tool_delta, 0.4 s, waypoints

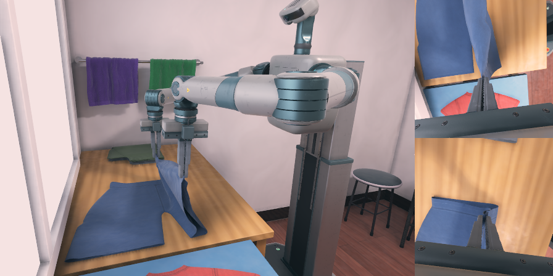R -222 434 1188, 0 100 0, 95 0 31, 9. L -66 345 784, -4 100 -1, 95 4 31, 2. Base. Camera 1335, 1 28 96, 100 -3 0

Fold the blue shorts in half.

R499457499501500500498 L498427502508500500499 B500500500
